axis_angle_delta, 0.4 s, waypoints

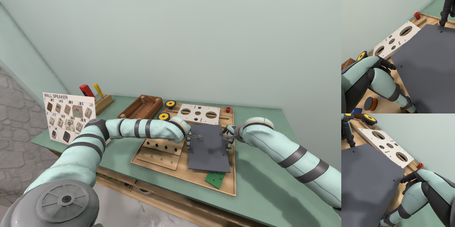R 579 85 52, -9 19 -98, 92 40 -1, 60, tips 11 -10 103, 12 90 103, 6 36 63. L 513 232 47, 5 -13 -99, -91 -41 1, 60, tips 10 10 103, 12 -90 103, 5 -37 63. Base. Head 34 29. Camera 192 54 525, 59 49 -64, 55 -83 -13

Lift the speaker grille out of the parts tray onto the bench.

right position: 3.4 -8.3 1.3; rotation: 0.33 0.12 -0.93 3.5; gripper: 5.6; thumb: 1.2 0.3 0.1; index: 0.6 -0.1 0.1; middle: 0.0 0.0 0.0
left position: 4.6 -8.7 1.6; rotation: 0.17 -0.08 -0.98 3.4; gripper: 6.1; thumb: 1.0 0.1 -0.1; index: 0.6 -0.1 0.0; middle: 0.1 0.1 0.0
base: 0.0 0.0 0.0
